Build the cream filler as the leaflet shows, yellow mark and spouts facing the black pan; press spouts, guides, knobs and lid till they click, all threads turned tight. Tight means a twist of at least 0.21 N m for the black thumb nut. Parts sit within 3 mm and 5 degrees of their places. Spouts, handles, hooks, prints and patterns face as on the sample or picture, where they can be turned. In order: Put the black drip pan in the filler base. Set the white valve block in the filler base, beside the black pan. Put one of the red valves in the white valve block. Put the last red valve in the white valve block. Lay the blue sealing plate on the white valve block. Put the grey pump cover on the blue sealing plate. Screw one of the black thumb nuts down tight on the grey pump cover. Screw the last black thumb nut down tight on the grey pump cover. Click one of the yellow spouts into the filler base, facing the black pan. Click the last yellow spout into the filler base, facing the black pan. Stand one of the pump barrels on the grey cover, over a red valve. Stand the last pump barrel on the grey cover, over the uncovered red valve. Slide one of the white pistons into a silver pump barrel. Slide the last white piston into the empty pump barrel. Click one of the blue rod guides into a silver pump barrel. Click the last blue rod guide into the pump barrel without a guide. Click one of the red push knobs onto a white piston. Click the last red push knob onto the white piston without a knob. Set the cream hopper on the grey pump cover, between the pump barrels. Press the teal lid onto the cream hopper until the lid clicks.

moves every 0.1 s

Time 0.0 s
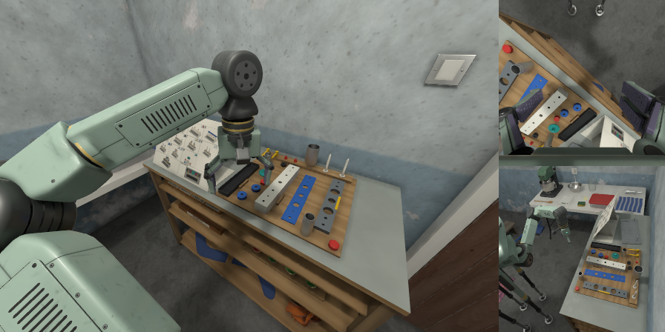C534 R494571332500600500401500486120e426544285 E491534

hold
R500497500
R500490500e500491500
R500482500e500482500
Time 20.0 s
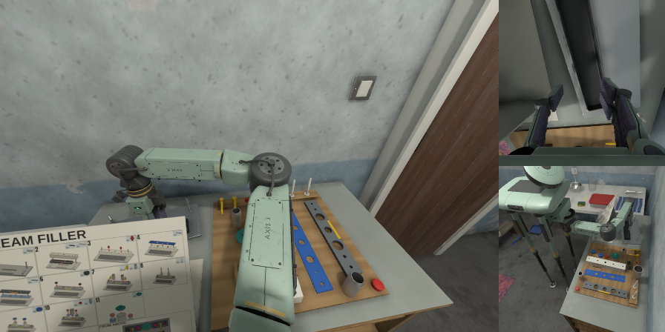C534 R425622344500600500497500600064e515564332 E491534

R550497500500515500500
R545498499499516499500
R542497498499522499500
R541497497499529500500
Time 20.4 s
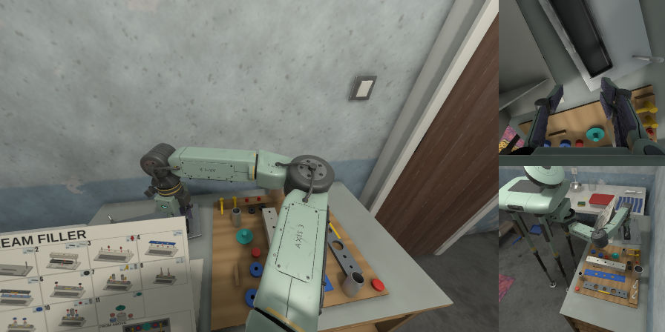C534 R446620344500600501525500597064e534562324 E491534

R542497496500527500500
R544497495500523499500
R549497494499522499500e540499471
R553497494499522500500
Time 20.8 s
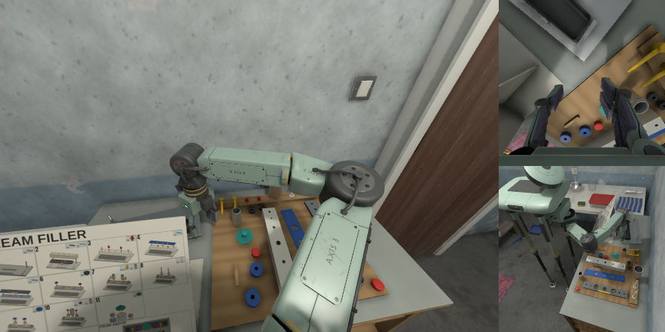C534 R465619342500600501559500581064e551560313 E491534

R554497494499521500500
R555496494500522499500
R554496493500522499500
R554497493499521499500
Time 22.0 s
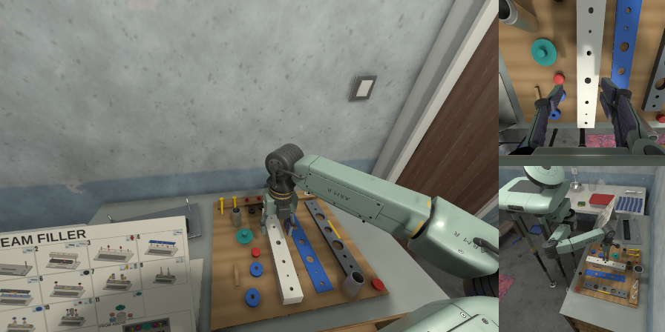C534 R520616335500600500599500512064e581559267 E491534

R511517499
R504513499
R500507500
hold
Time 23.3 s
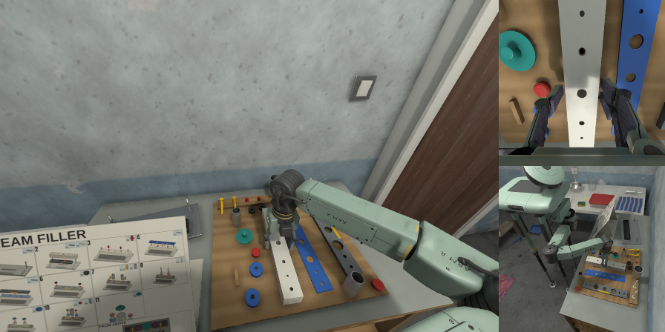C534 R524635334500600500599500511064e583569266 E491534

R500506499e500502500
R500501499
R500500500
R500500500500500500476
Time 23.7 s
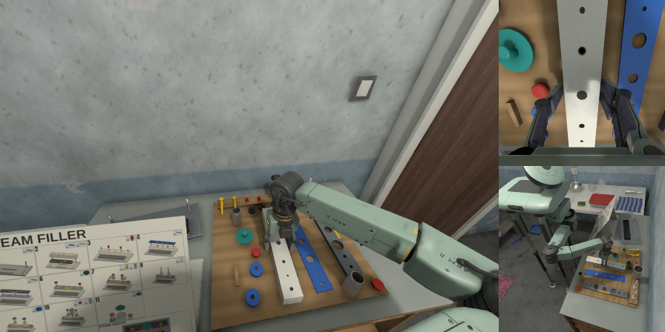C534 R524635334500600500599500511064e583569266 E491534

R500500500
hold
hold
hold
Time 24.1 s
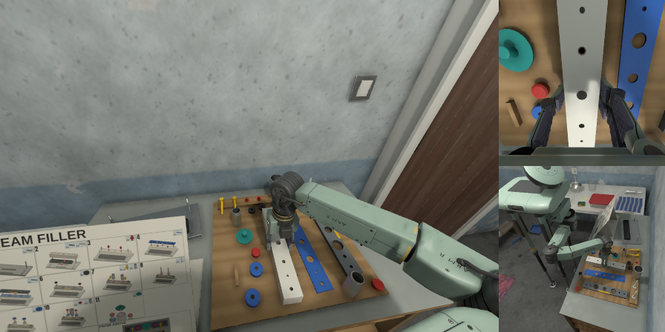C534 R524635334500600500599500511052e583569266 E491534

hold
hold
hold
hold
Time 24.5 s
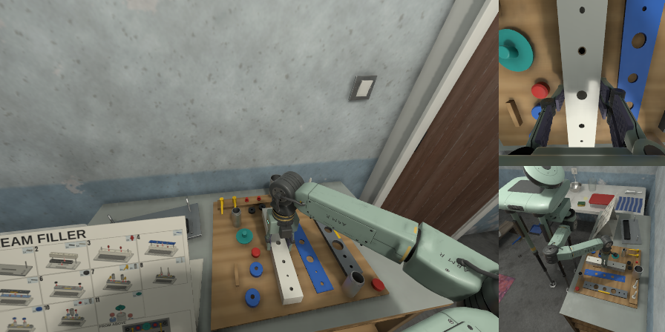C534 R524635334500600500599500511052e583569266 E491534

hold
R500492500
R499482501
R494467502
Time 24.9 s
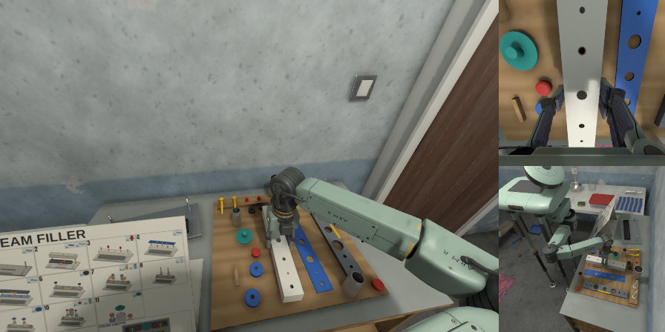C534 R524630334500600500599500511052e583567266 E491534

R488456503
R479456505
R471464508
R472477508500498500500
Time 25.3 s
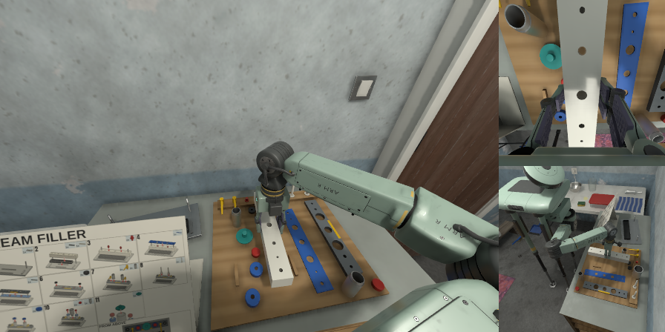C534 R515615336500600500599500511052e579558272 E491534

R476486506500495500500
R481492505501488500500
R482494504501480500500
R483496504500479500500
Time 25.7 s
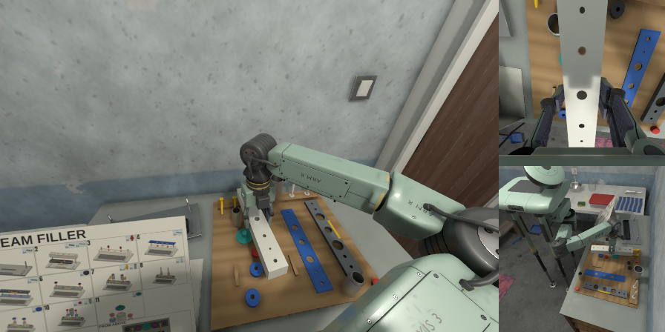C534 R505611339501600500594499533052e575556281 E491534

R481497505500483501500
R470495508500483501500
R459494511500481500500
R452494512500480500500
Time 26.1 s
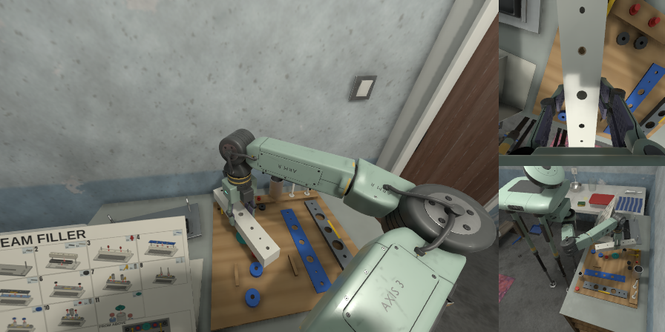C534 R491610343500600500581500558052e568556293 E491534

R449493513501479500500
R449492513501479500500
R449492513500479500500
R449493513500478501500
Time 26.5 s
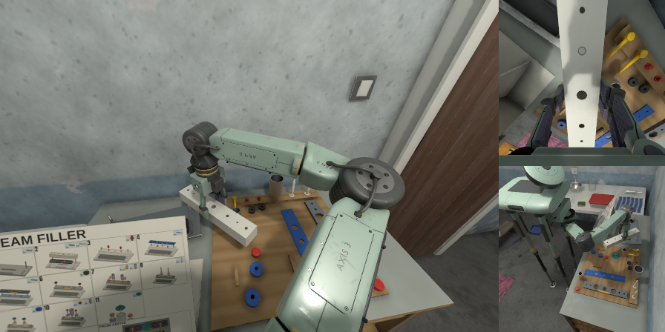C534 R468607349501600499558500581052e552555310 E491534

R448493514501478501500
R448493514501479501500
R448492513501479501500
R450493513501479501500
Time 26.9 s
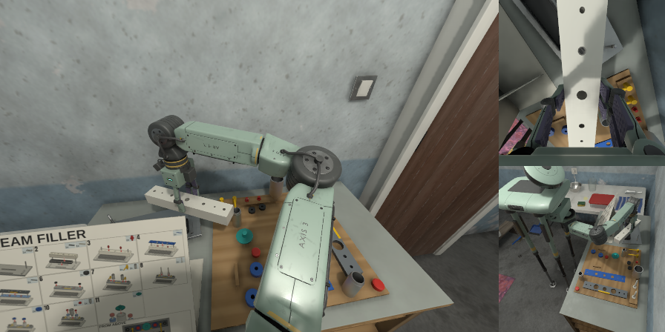C534 R446605355500600500529500596052e532556323 E491534

R449493513501478501500
R448493514501478500500
R451493513501480500500
R456493511501482501500
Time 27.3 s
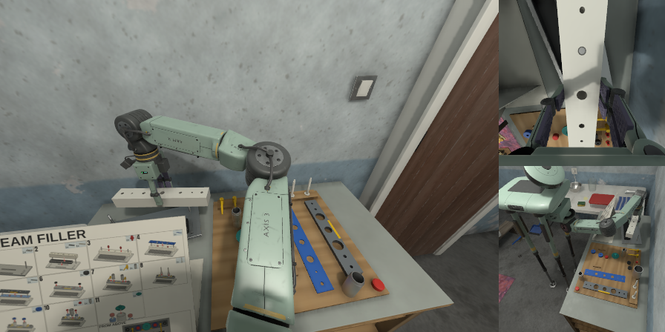C534 R423603361500600500496500600052e510557330 E491534

R463493510501484501500
R475495508500484501500
R483497505500485500500
R483501505501489500500
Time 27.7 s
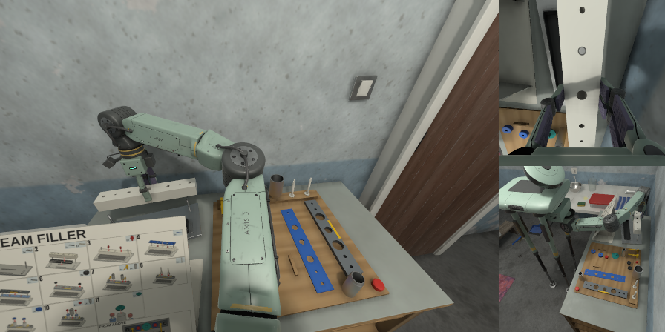C534 R412602364500600500473500596052e496558332 E491534

R479505506501494501500
R481515505500497501500
R487522504500499500500
R494519502
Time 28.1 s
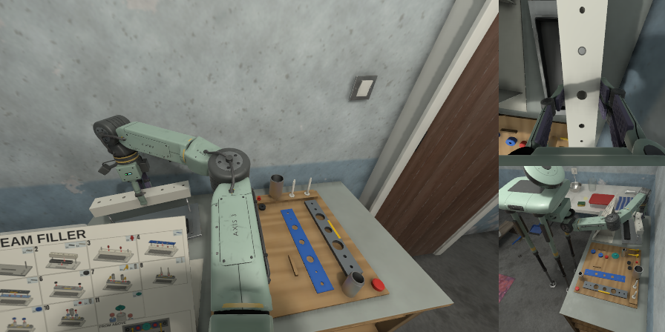C534 R405610366500600500468500595052e488561332 E491534

R498511500
R501504500
R501500500
hold
hold
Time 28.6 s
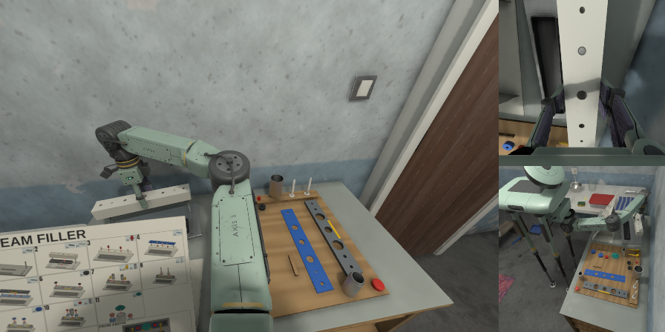C534 R405612366500600500469500595052e488563333 E491534

hold
hold
R501497500
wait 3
R500499500
R500501500
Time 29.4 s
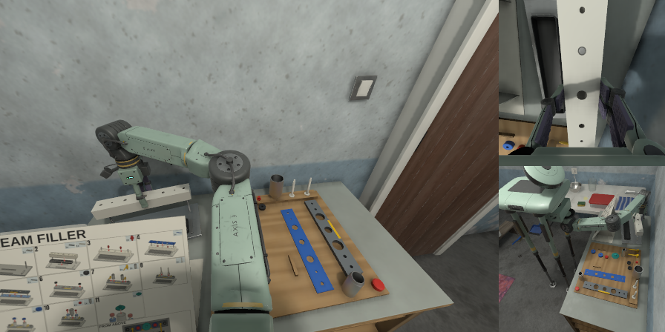C534 R405612366500600500469500595052e488563333 E491534

R500502500
R500503500
R500503499
R500504499
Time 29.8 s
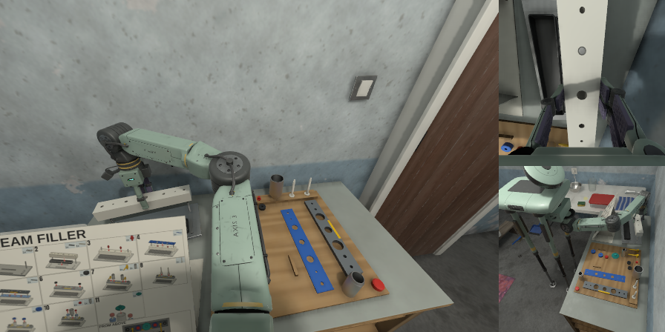C534 R405614366500600500469500595052e489564333 E491534

R500504500
R500503500
R500503499
R500503499
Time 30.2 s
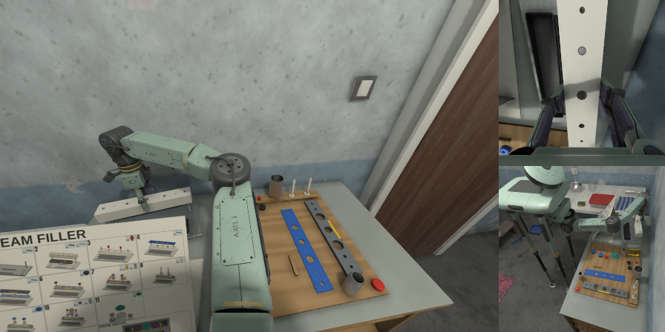C534 R405617366500600500469500595052e489565333 E491534

R500503500
R500503500
R500504500
R500504500
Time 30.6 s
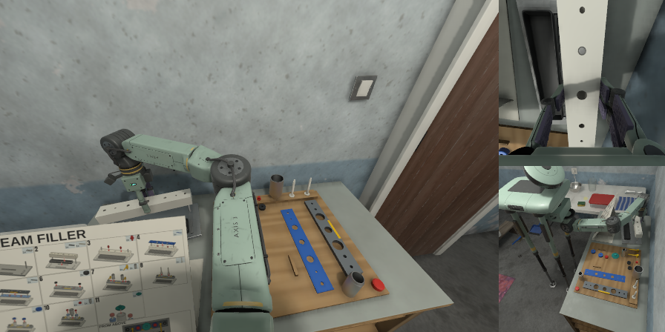C534 R405619366500600500469500595052e489567334 E491534

R500504500
R500503499
R500504499
R500498500
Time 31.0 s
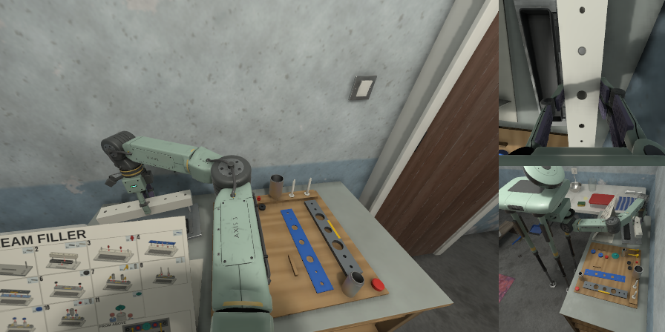C534 R405621366500600501469499595052e489567334 E491534

hold
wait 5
R500497500
hold
R500496500
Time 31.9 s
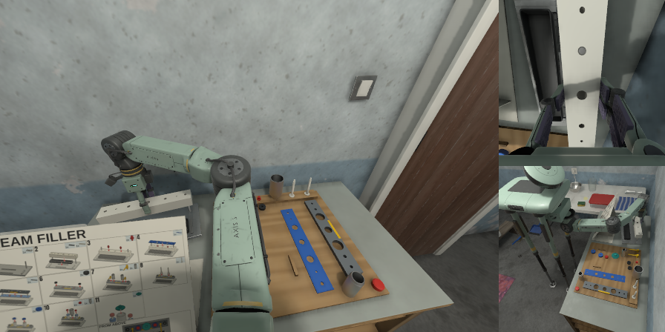C534 R405620366500600500469500595052e489567334 E491534

R500497500500501500500
R500500500
R500503500
R500504500
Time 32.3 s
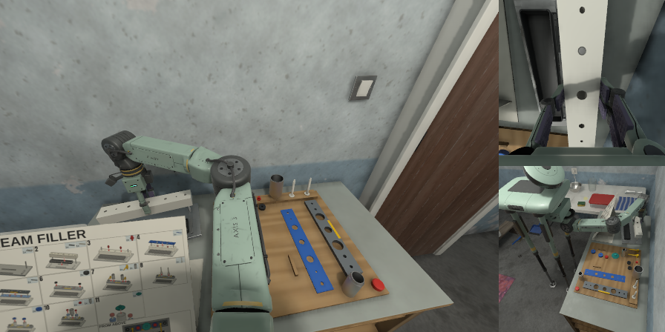C534 R405621366500600500469500595052e489567334 E491534

R500498500
hold
hold
hold
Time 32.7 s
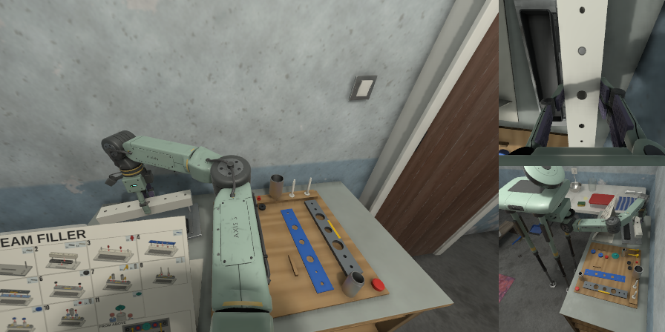C534 R405620366500600500469500595052e489567334 E491534

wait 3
R500497500
hold
R500496499
R501497499
R500499499
R500502500
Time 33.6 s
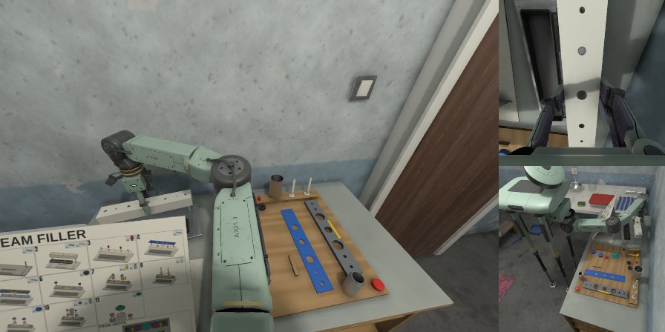C534 R405620366500600500469500595052e489567334 E491534

R500504500
R500505500
R500498500
hold
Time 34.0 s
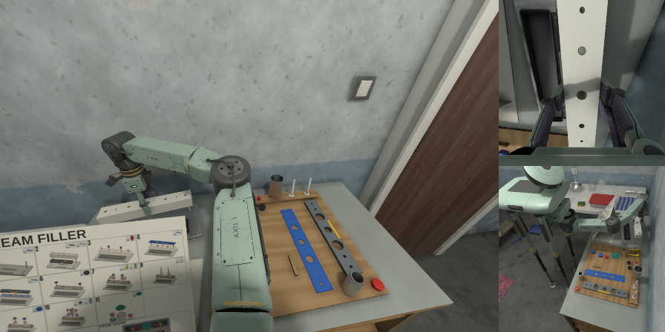C534 R405621366500600500469500595052e489567334 E491534

hold
hold
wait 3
R500497500
R500496500
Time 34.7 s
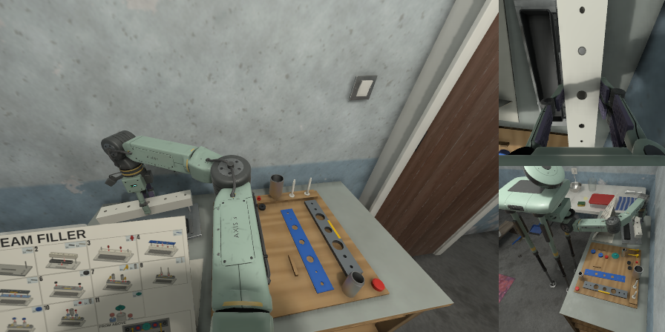C534 R405620366500600500469500595052e489567334 E491534

R500496500500499500500
R500498500
R500501499
R501503499
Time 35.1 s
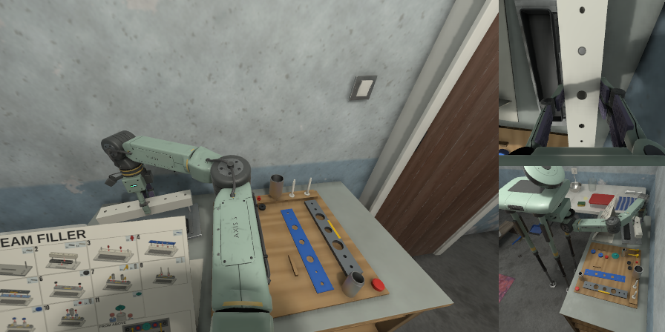C534 R405621366500600500469500595052e489567334 E491534

R500504500
R500498500
R500498500500500500500
hold
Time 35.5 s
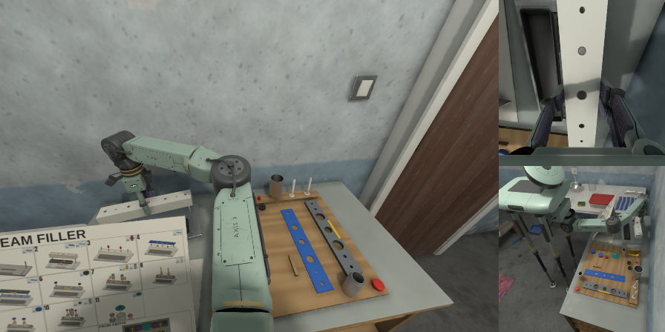C534 R405620366500600500469500595052e489567334 E491534

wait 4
R500497500
hold
R500496500
R499497499
R499499499
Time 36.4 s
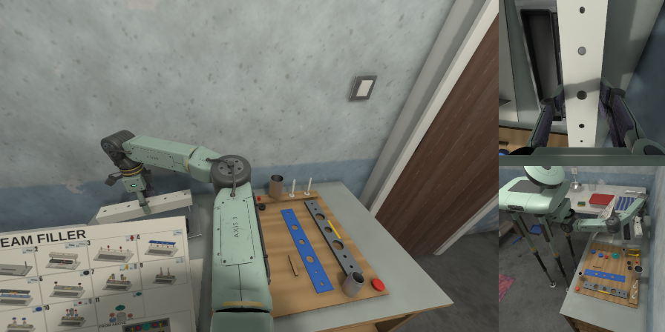C534 R405620366500600500469500595052e489567334 E491534

R499502499
R500504500
R500505500
R500498500
